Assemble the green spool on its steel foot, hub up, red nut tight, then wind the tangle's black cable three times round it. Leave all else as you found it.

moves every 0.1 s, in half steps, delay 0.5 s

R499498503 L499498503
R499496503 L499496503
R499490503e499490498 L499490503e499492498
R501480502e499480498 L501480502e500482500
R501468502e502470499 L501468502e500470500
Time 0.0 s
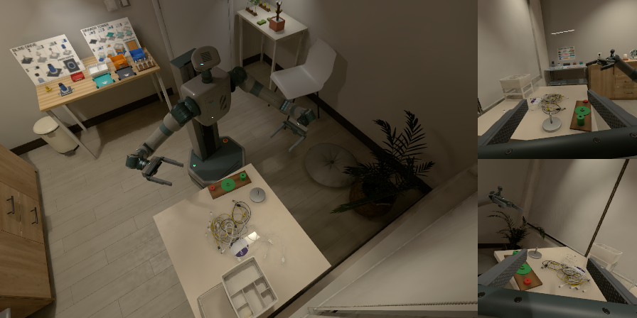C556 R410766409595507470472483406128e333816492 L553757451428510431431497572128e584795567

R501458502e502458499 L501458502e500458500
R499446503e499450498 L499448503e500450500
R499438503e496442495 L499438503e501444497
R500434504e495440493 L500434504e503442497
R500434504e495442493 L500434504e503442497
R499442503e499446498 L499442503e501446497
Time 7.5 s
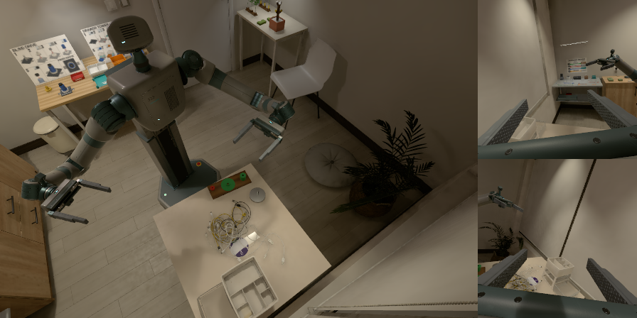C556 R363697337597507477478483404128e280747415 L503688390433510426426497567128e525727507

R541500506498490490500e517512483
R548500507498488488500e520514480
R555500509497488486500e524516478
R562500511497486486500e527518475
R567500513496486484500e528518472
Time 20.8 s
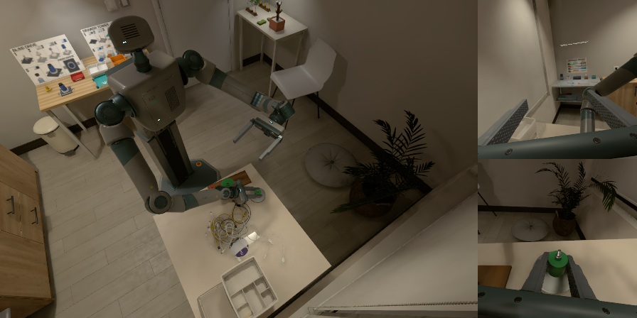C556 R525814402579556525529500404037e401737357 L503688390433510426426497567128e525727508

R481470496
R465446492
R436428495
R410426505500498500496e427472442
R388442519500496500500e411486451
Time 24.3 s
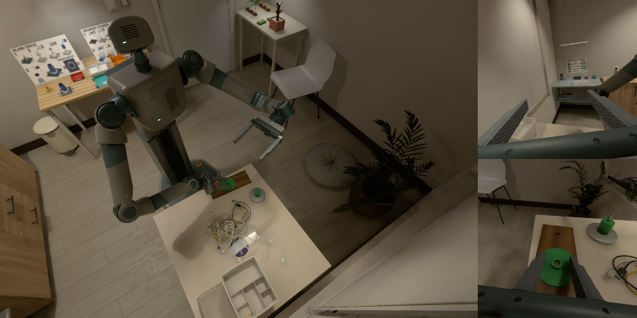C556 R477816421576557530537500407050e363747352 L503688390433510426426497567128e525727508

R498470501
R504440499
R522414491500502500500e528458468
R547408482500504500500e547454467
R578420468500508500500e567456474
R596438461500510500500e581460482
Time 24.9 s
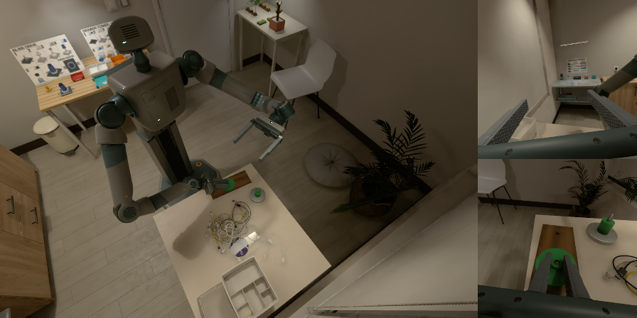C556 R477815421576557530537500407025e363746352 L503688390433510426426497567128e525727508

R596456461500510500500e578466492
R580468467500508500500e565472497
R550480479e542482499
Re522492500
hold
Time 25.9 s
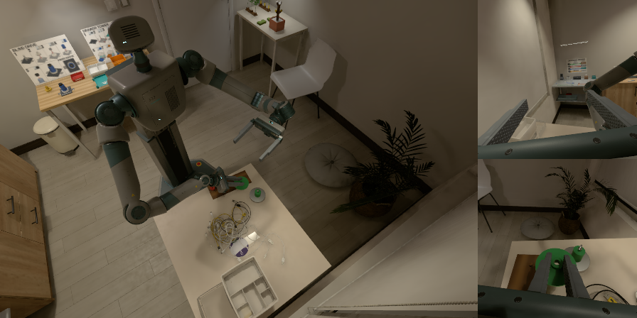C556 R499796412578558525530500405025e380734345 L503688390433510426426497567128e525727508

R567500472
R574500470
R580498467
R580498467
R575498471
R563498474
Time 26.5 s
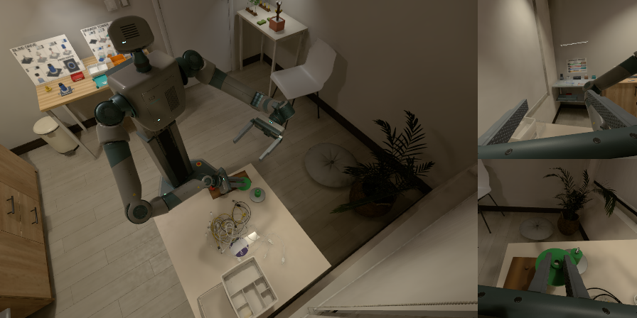C556 R505796410578557525531500405025e385732346 L503688390433510426426497567128e525727508

R542504482
R520510490
R506516498
R498518501
R498520501
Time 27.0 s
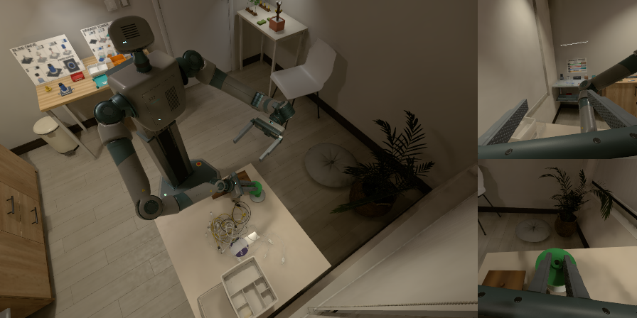C556 R521796403578558525531500405025e399726347 L503688390433510426426497567128e525727508

R498522501
R498522501
R498522501
R496522501
R496524500
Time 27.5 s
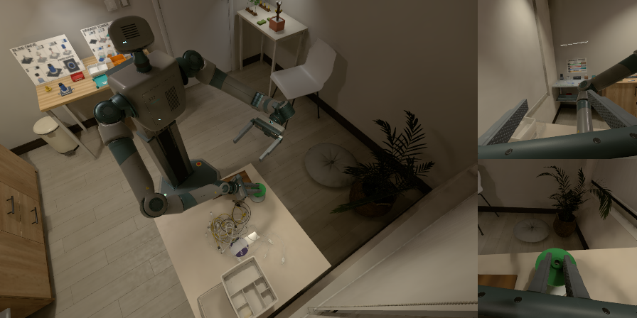C556 R523799402578558525530500405025e402726348 L503688390433510426426497567128e525727508

R494526500
hold
R500506500
hold
hold
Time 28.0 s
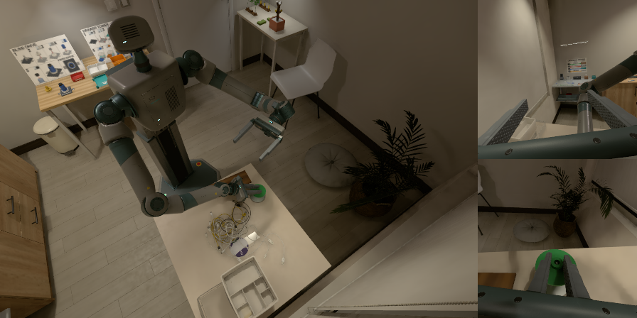C556 R524802402579556525531500405025e401729351 L503688390433510426426497567128e525727508

R500504500501500502523
hold
hold
hold
R486488497e491500493
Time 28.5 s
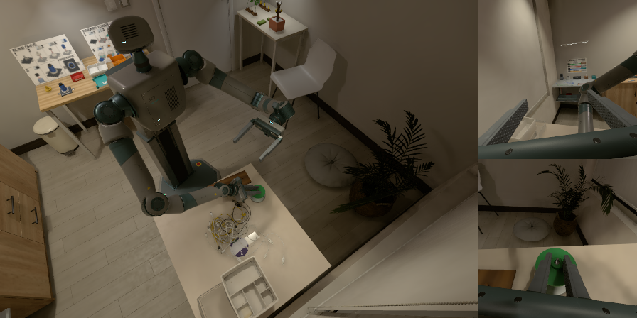C556 R523805402578557525531500405025e401730351 L503688390433510426426497567128e525727508

R471466492e476486477
R445448491496500506500e469464458
R419446497493500515500e473438446
R398466507494504530500e484428448
R388490515499510541500
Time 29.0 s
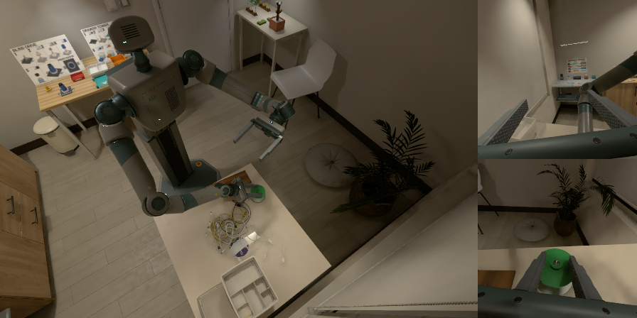C556 R523805402578558525531500405048e401730351 L503688390433510426426497567128e525727508

R386506522503518548500
R385516523505524554500
R383518525508530555500
R381516524508534555500
R380516527505538554500
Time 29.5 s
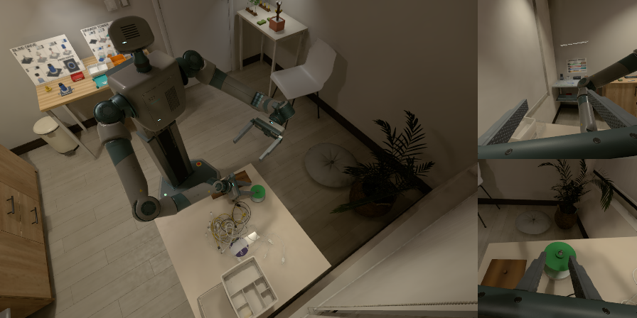C556 R508798402570568522528502404048e395721342 L503688390433510426426497567128e525727508

R381514524504540554500
R383514523501542553500
R383512523498544552500
R381512524496544551500
R381510524493542550500
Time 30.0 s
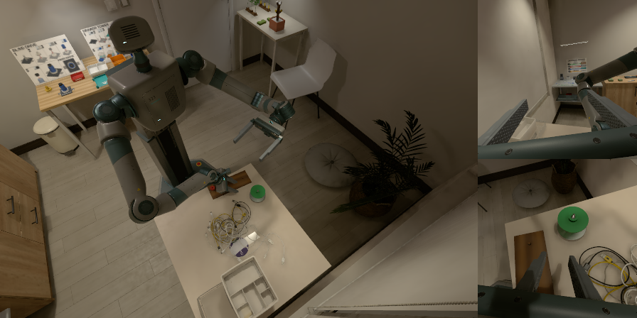C556 R485801406545588514504513401048e397715340 L503688390433510426426497567128e525727508

R397518522492540541500
R427534515492536531500
R455540511495528519500
hold
hold
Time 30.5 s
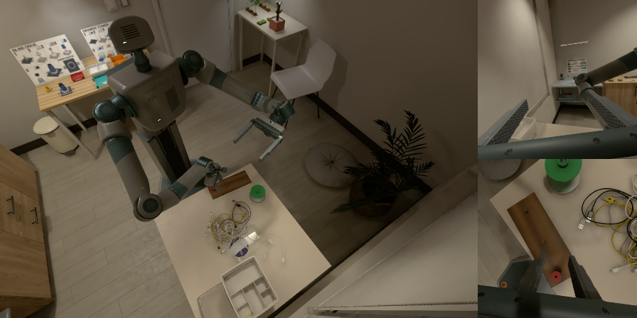C556 R461804411514599504470508405048e401716343 L503688390433510426426497567128e525727508

hold
hold
R498500501
hold
hold
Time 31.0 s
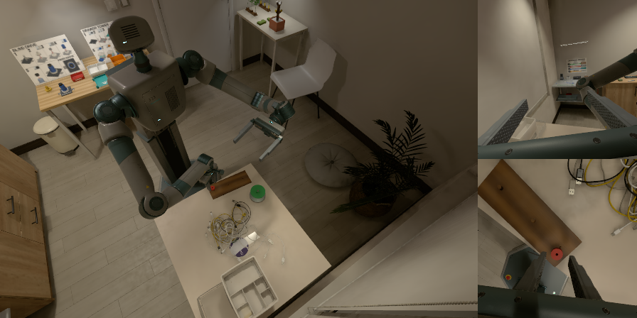C556 R451809413500600500453500412048e403721346 L503688390433510426426497567128e525727508

hold
L497502499499500498500
L497506499498500494500
L499514498496498491500
L500520496494498485500
L502528495495496481500
L503536492493496475500
L507544491491496471500
L509552490489496466500
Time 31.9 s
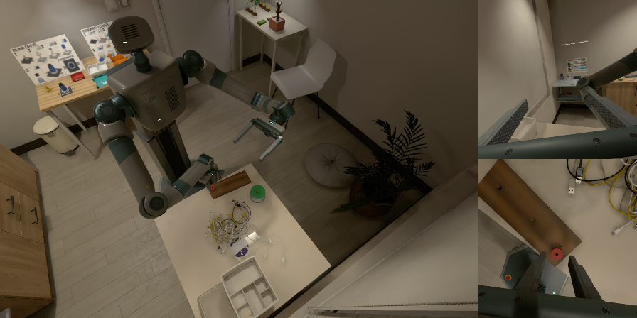C556 R451810413500600500453500412048e403721346 L503689390433511426426499567128e525727508

L512558491489496459500e500502511
L512564491489498455500e499502513
L514570492488498451500e499504513
L514576492486500446500e496508512
L517582494486502441500
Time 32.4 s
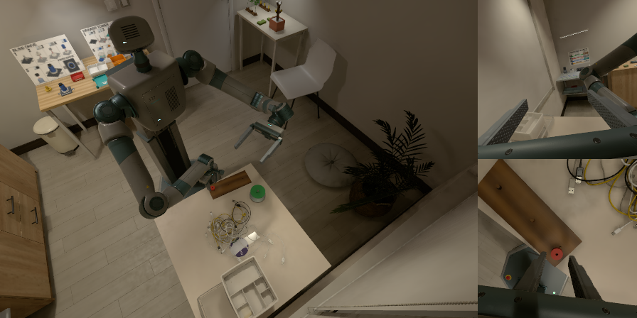C556 R451810413500600500453500412048e403721346 L505696388437517424425514565128e524729509

L520586497486504435500
L523590500486506430500
L525594503487508428500
L526596505488512423500
L526596507488516419500
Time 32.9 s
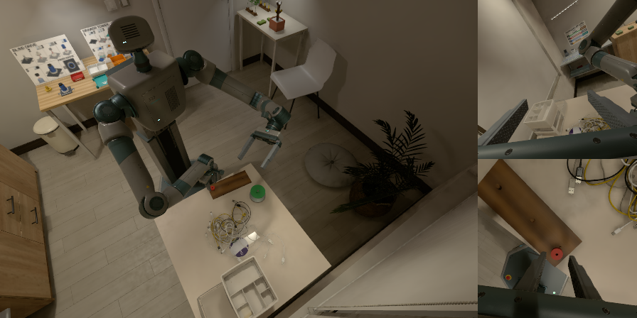C556 R451810413500600500453500412048e403721346 L508711386446529421434545561128e524730513

L528598511491520416500
L530596516492522413500e491512523
L531594518494526410500e491514523
L530594523495530408500e490516523
L531592525498534406500e490514523
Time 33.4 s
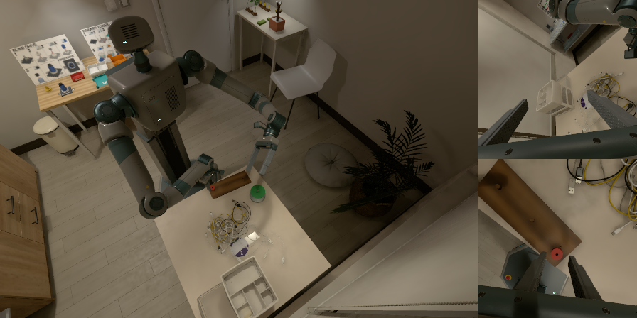C556 R451810413500600500453500412048e403721346 L513730386461545420470576557128e522733518

L532588528500538404500e490512525
L529584530502542403500e488512526
L527580532505546402500e488512526
L525574533507548401500e488512526
L522570536510550402500e487512528
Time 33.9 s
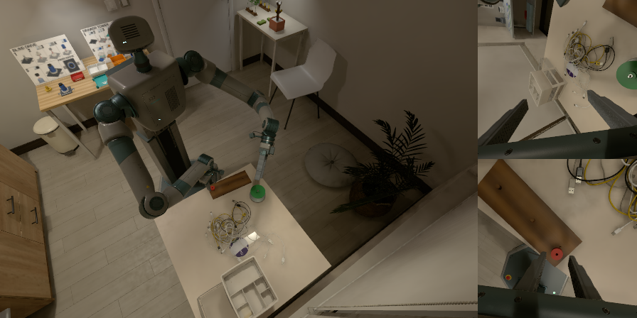C556 R451810413500600500453500412048e403721346 L520750390480559422532580552128e521736523

L520564535512554403500e487512528
L518560536515556404500e487512528
L514554535517558404500e487510528
L512548536519558405500e487510528
L507544534520558407500e487510528
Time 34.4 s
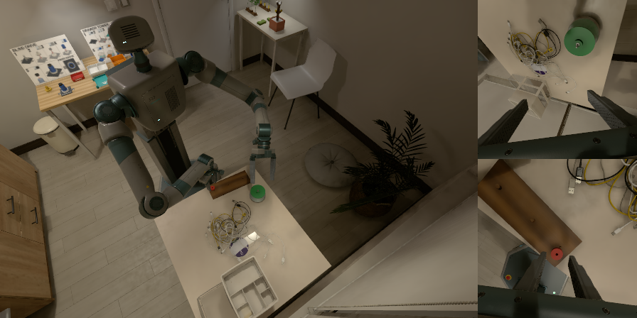C556 R451810413500600500453500412048e403721346 L526766395498567425584541535128e519738528

L502538533521558409500e487508528
L498534533523560408500e487508528
L495528532523560410500e487506528
L490524530525558413500e487506527
L487522528525556415500e487506527
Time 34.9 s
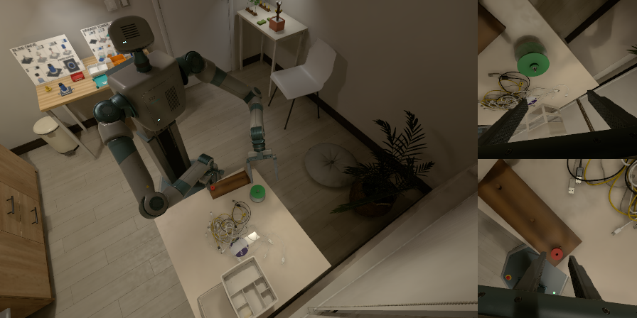C556 R451810413500600500453500412048e403721346 L530780403518568429594467492128e516740536

L482518526524554418500e488506524
L480516525525554420500e488506524
L476512522525552424500e490504523
L476510522523550427500e490502523
L474508521522548429500e490502523
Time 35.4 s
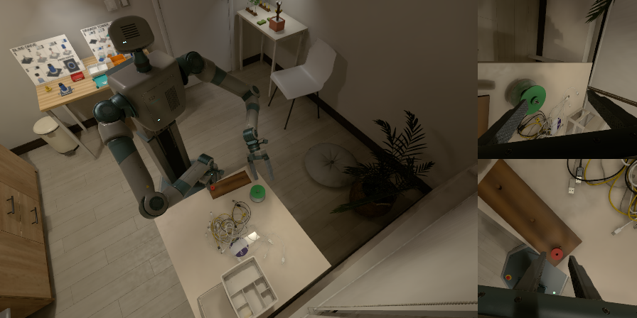C556 R451810413500600500453500412048e403721346 L530787410531563429544424452128e513741543

L471504520521544432500e491502521
L469504518521542436500e490502519
L470502516520540439500e492502518
L470502516519536443500e491502516
L471500513517534449500e493502515
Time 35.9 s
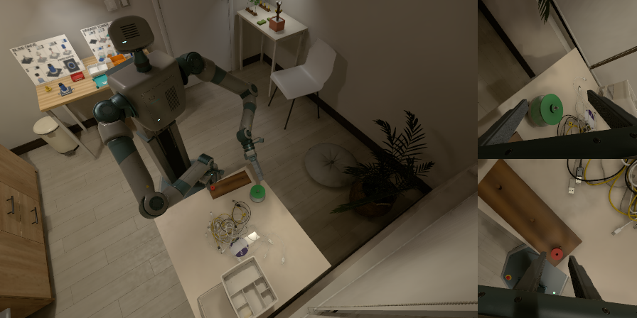C556 R451810413500600500453500412048e403721346 L526790415537556426478428434128e511742549

L470500511516530451500e492502514
L472500511513528456500e494500513
L474498510513526461500e495500510
L476498509511522466500
L478498509510520470500
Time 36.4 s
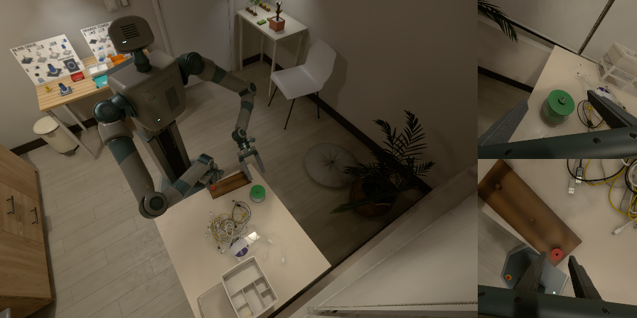C556 R451810413500600500453500412048e403721346 L520791418539550423433458439128e509742553

L481498507507516474500
L485498506505512479500
L487498505504510483500e495502504
L491498504
hold
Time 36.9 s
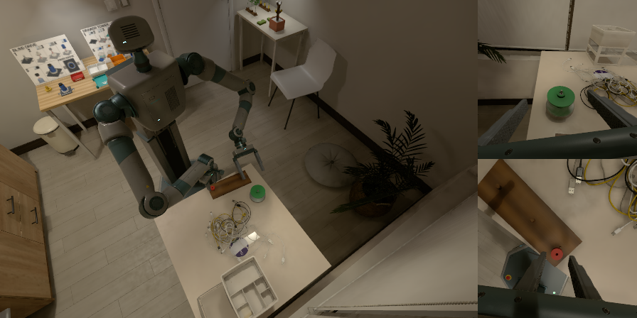C556 R451810413500600500453500412048e403721346 L515791420538546420414486451128e508742555

L496498500
hold
hold
hold
hold
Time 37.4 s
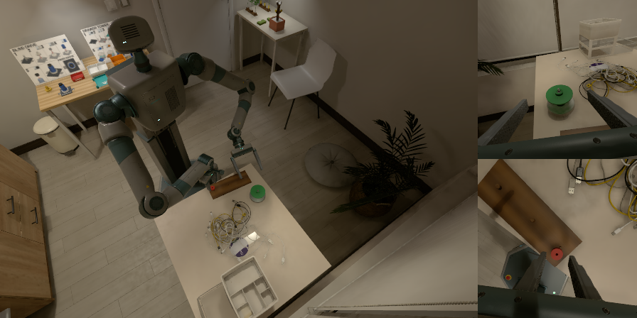C556 R451810413500600500453500412048e403721346 L513791421537544418409499458128e507742557

hold
L496496501
L496496500
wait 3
R498514501 L505520485
R498528501 L513544467
R498538501 L520564452
R500536500 L524574444
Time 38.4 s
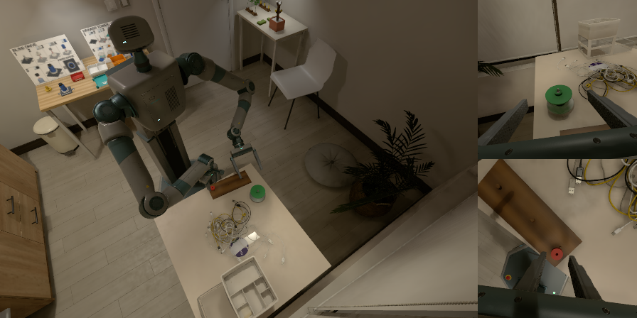C556 R451810413500600500453500412048e403721346 L512791421537544418409499458128e507742557

R498534501 L525580441
R496530501 L525582441
R496520501 L523576442502502499500
R497510499 L522568445
L520554452
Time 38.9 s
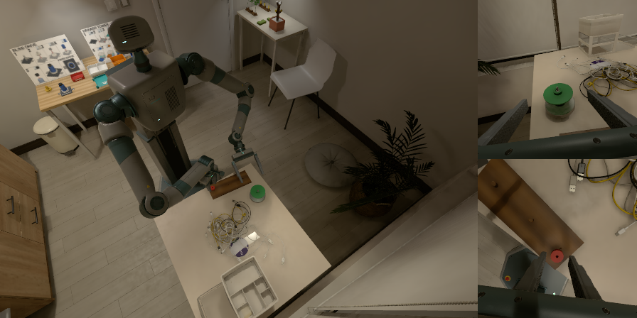C556 R451815413500600500453500412048e403724348 L515800415537544418409499458128e505747550

L517540459500500500500
L510522475
L504510488
hold
R498498501500500500460 L500498500500500500460
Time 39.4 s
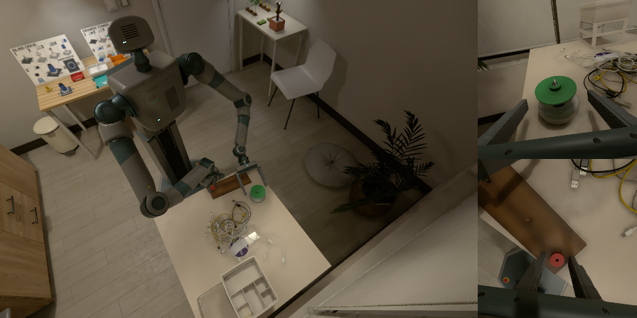C556 R451819413500600500453500412048e402726349 L521816403537544418409500459128e501755537

R498498501500500500460 L498498501500500500460
R500498500500500500471 L498498501500500500460
L498498501500500500460
L498498501500500500490
L498498501500500500490
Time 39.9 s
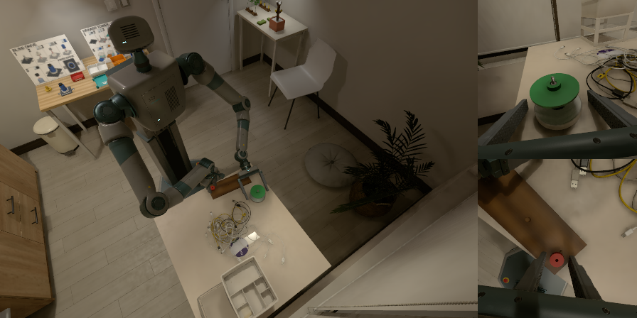C556 R451819413500600500453500412029e402726349 L522819399537544418409500459127e499757533

L498498501500500500490
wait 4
R498470501
R502442499
R520420497500498500500
R542416492500496500500
R569432491501494502500
R589450487501494502500
